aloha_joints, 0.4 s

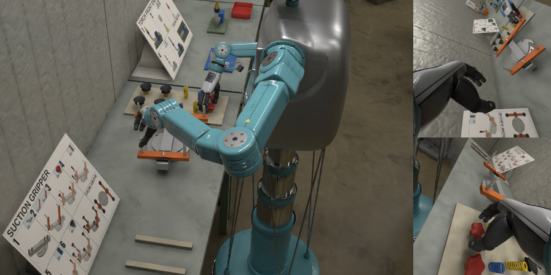R joints -12 29 -2 102 61 -68 -64, 301 -264 882, -1 1 -100, 44 90 0, 59, tips 15 11 124, 24 85 126, 6 86 125. L joints 48 78 -61 123 76 -32 -32, 429 261 1122, 42 2 -91, -36 92 -15, 53, tips 15 -13 124, 24 -80 126, 6 -81 126. Torso joints 482. Base. Camera 20 1511 2167, 13 -77 -63, -99 -17 1
[0.830, 1.356, -1.061, 2.144, 1.324, -0.564, -0.560, 0.55, 0.015, -0.013, 0.124, 0.024, -0.080, 0.126, 0.006, -0.081, 0.126, -0.213, 0.512, -0.027, 1.787, 1.069, -1.187, -1.120, 0.62, 0.015, 0.011, 0.124, 0.024, 0.085, 0.126, 0.006, 0.086, 0.125, 0.482, 0.000, 0.000, 0.000]

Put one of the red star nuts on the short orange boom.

[0.830, 1.356, -1.061, 2.144, 1.325, -0.564, -0.560, 0.55, 0.015, -0.013, 0.124, 0.024, -0.080, 0.126, 0.006, -0.081, 0.126, -0.214, 0.510, -0.029, 1.782, 1.067, -1.181, -1.125, 0.48, 0.015, 0.019, 0.124, 0.024, 0.076, 0.126, 0.006, 0.076, 0.125, 0.482, 0.000, 0.000, 0.000]
